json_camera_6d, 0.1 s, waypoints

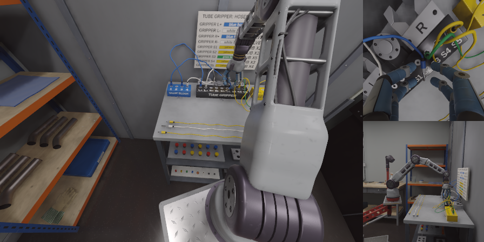R 308 -237 763, 3 65 76, 67 55 -50, 29, tips 18 -22 146, 18 23 146, -18 22 146, -18 -22 146. Camera 500, 0 -68 -74
{"arm": {"position": [0.308, -0.237, 0.763], "rotation": [0.746, -0.518, 0.418, 0.665, 0.552, -0.503], "gripper": 0.029, "thumb": [0.018, -0.022, 0.146], "index": [0.018, 0.023, 0.146], "middle": [-0.018, 0.022, 0.146], "ring": [-0.018, -0.022, 0.146]}}

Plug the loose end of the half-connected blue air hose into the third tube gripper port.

{"arm": {"position": [0.307, -0.226, 0.773], "rotation": [0.745, -0.521, 0.416, 0.666, 0.553, -0.501], "gripper": 0.016, "thumb": [0.018, -0.018, 0.146], "index": [0.018, 0.017, 0.145], "middle": [-0.018, 0.017, 0.145], "ring": [-0.018, -0.017, 0.145]}}
